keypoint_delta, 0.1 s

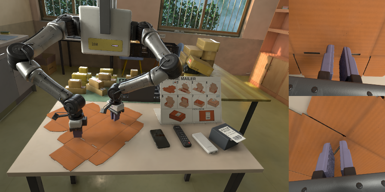R -282 602 702, 0 100 0, -18 0 98, 14. L -119 601 867, 0 100 0, -76 0 65, 14. Base. Camera 1436, 4 45 89, 100 -9 0

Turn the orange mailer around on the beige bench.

R500500478505500502494500499 L504500537497500497502500505 B500500500
